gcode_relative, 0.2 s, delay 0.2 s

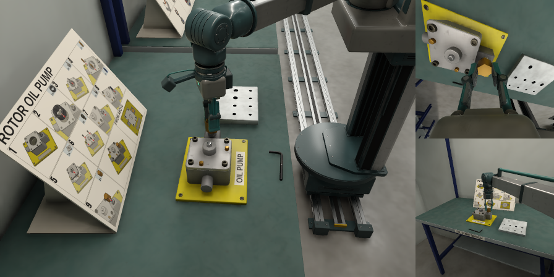R 575 695 963, 0 1 -100, 35 -94 -1, 28. Base. Camera 504 1326 1477, 10 -74 -67, -99 -10 -3

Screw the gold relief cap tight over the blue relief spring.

G91 G1 X-0.1 Y0.0 Z-2.3 A0.0 B0.0 C0.0 S1.3
